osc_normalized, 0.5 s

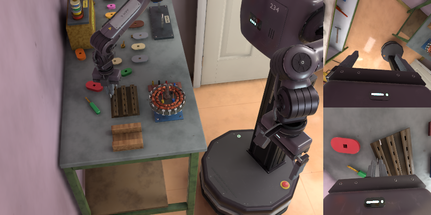R 566 -389 45, 0 0 -100, -75 66 0, 10. L 460 407 468, 0 0 -100, 0 -100 0, 110. Base. Camera 952 705 1269, -33 -56 -76, -85 53 -3

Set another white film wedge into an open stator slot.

[-0.002, -0.002, -0.008, 0.000, 0.000, 0.000, 0.99, 0.000, 0.000, 0.000, 0.000, 0.000, 0.000, -1.00, 0.000, 0.000, 0.000]
